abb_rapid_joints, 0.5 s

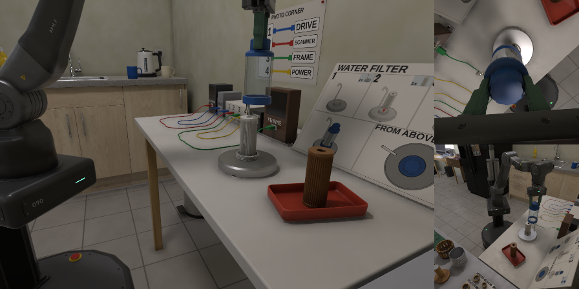R joints -25 41 40 0 99 -154, 642 196 1077, -1 0 -100, -2 -100 0, 46. Torso joints 358. Camera 737 -453 1033, -28 91 -31, 95 30 1
MoveAbsJ [-24.7,41.4,39.6,0.1,99.2,-154.1], vmax, fine, tool0;
g_MoveTo 46.3;
Set_torso [358.2];

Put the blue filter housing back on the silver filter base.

MoveAbsJ [-23.3,38.3,47.4,0.1,94.5,-167.9], vmax, fine, tool0;
g_MoveTo 32.5;
